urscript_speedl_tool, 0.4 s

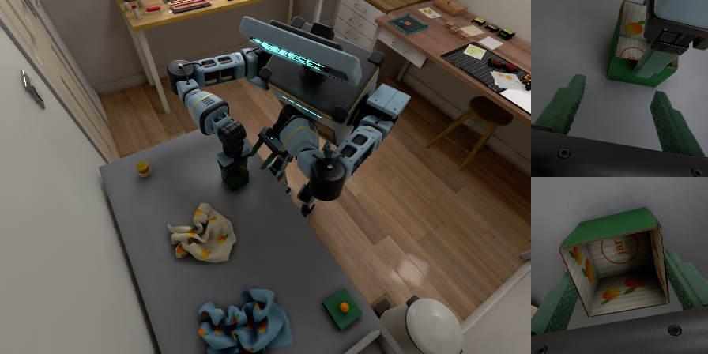R -79 860 586, -1 100 0, 79 1 61, 80. L 9 832 620, -56 72 -41, -59 0 81, 65. Base. Camera 930, 4 84 55, 100 -5 0

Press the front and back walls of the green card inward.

speedl(in_tool([0.000, -0.005, -0.001, 0.00, 0.00, 0.00]), a=5) # right
rq_move(94) # right
speedl(in_tool([0.032, -0.220, 0.002, 0.00, -0.29, 0.02]), a=5) # left
rq_move(174) # left
set_base([0.000, 0.000, 0.000])
